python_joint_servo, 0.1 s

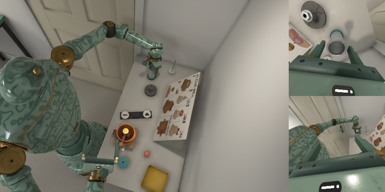R joints 49 38 -24 116 -74 80 -55, 373 -75 434, -23 97 -7, 96 21 -18, 110. L joints 73 70 -81 74 -122 92 -161, 462 531 114, 0 0 -100, -67 75 0, 72. Torso joints 376. Base. Camera 535 -202 1260, -6 41 -91, 96 27 6
right.servo_j([0.847, 0.668, -0.418, 2.023, -1.296, 1.396, -0.966])
right.gripper.move(0.110)
left.servo_j([1.281, 1.214, -1.414, 1.296, -2.121, 1.605, -2.811])
left.gripper.move(0.072)
torso.move(0.376)
base.move(0.000, 0.000, 0.000)

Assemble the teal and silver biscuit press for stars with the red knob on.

left.servo_j([1.304, 1.223, -1.416, 1.309, -2.132, 1.635, -2.819])
